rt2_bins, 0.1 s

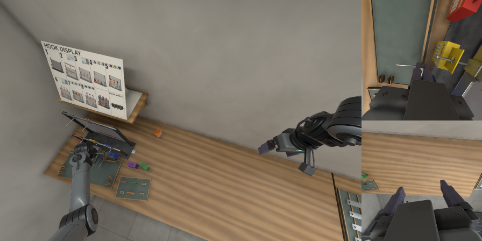R 391 -348 486, 0 0 -100, 0 -100 0, 94. L 397 555 83, 1 12 -99, 99 -14 0, 8. Head 4 62. Camera 224 4 1005, 47 3 -88, 7 -100 0

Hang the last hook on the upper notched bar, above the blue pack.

0 128 128 128 128 128 128 0 128 127 142 130 126 128 255 128 128
